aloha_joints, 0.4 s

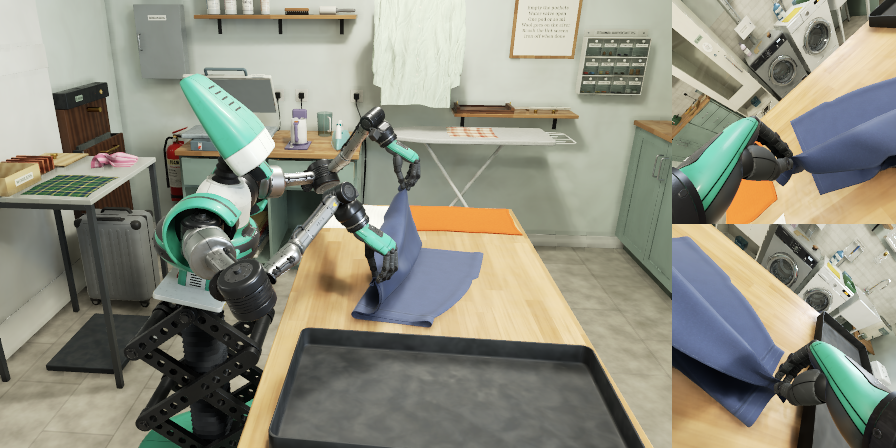R joints 96 61 -64 125 68 -95 63, 487 -192 268, -5 0 -100, 99 -9 -5, 1, tips 16 41 125, 22 58 126, 5 57 125, -13 51 121, -28 53 109. L joints 88 42 -37 101 60 -105 32, 563 207 371, 1 0 -100, -99 12 -1, 0, tips 14 -42 125, 20 -56 127, 5 -54 126, -13 -47 121, -28 -48 109. Torso joints 185. Base. Camera 478 -1419 879, -7 93 -37, 100 8 0
[1.541, 0.731, -0.644, 1.764, 1.042, -1.839, 0.561, 0.00, 0.014, -0.042, 0.125, 0.020, -0.056, 0.127, 0.005, -0.054, 0.126, -0.013, -0.047, 0.121, -0.028, -0.048, 0.109, 1.668, 1.069, -1.120, 2.176, 1.185, -1.652, 1.102, 0.02, 0.016, 0.041, 0.125, 0.022, 0.058, 0.126, 0.005, 0.057, 0.125, -0.013, 0.051, 0.121, -0.028, 0.053, 0.109, 0.185, 0.000, 0.000, 0.000]

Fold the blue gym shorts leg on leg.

[1.683, 0.920, -0.764, 1.921, 1.269, -1.831, 0.702, 0.00, 0.019, -0.077, 0.107, 0.020, -0.033, 0.117, 0.005, -0.043, 0.121, -0.013, -0.047, 0.121, -0.028, -0.049, 0.109, 1.701, 1.109, -1.072, 2.286, 1.268, -1.711, 1.154, 0.00, 0.019, 0.075, 0.108, 0.020, 0.040, 0.118, 0.005, 0.047, 0.121, -0.012, 0.051, 0.121, -0.028, 0.053, 0.109, 0.186, 0.000, 0.000, 0.000]
